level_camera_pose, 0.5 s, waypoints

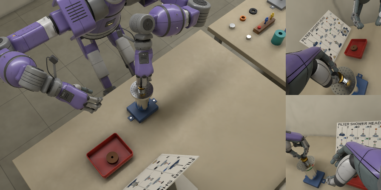R -193 898 572, 46 77 45, 70 0 -71, 36, tips 15 21 125, 21 72 126, 4 72 125, -13 73 122. L -25 925 653, 0 100 0, -8 0 100, 9, tips 16 -34 124, 24 -58 125, 6 -59 125, -11 -43 56. Base. Camera 1142, -2 84 54, 100 2 0
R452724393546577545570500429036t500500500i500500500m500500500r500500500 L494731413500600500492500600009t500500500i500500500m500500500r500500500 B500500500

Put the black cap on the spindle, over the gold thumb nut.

Rm500501500 L494731413500600500491500600014t500503501i500496501m500497501 B499500500
